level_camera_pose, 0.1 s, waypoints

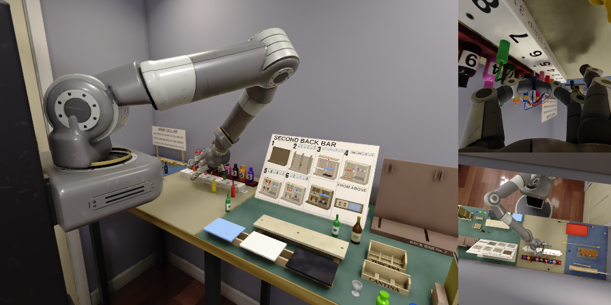R -81 346 1048, -26 69 67, -92 2 -38, 4, tips 0 -16 159, 30 94 176, 0 11 161, -30 94 177. Base. Camera 1275, 0 25 97, 100 -1 0
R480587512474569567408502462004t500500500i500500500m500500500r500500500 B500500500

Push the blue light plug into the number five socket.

R480588512474570567408502462000t500514492m500479486
